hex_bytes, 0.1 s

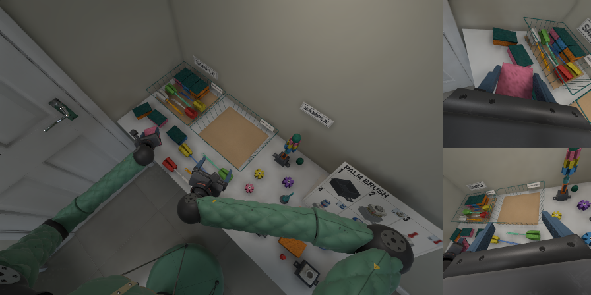R -39 729 247, 31 52 79, 89 13 -44, 99. L -395 922 504, -16 52 84, 95 -13 27, 66. Base. Camera 1040, -3 91 41, 100 3 0

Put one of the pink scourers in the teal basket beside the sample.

81B7CE84184881F8CF3338598A479974680077C7E7800800800
